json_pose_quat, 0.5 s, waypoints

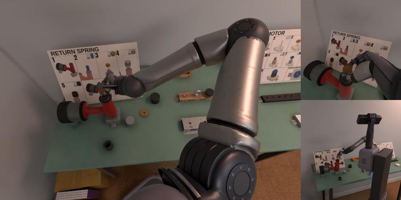R 503 -106 246, 32 60 -73, 88 -48 0, 13, tips 12 22 105, 13 57 105, 5 38 53, -8 35 47. Base. Head -37 57. Camera 107 -45 714, 44 -33 -84, -60 -80 0
{"arm": {"position": [0.503, -0.106, 0.246], "rotation": [0.188, -0.801, -0.475, -0.313], "gripper": 0.013, "thumb": [0.012, 0.022, 0.105], "index": [0.013, 0.057, 0.105], "middle": [0.005, 0.038, 0.053], "ring": [-0.008, 0.035, 0.047]}, "base": [0.000, 0.000, 0.000], "head": [-0.648, 0.990]}

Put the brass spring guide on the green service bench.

{"arm": {"position": [0.493, -0.024, 0.227], "gripper": 0.000, "thumb": [0.014, 0.036, 0.101], "index": [0.015, 0.043, 0.101], "middle": [0.006, 0.038, 0.053], "ring": [-0.008, 0.036, 0.047]}, "head": [-0.646, 0.989]}
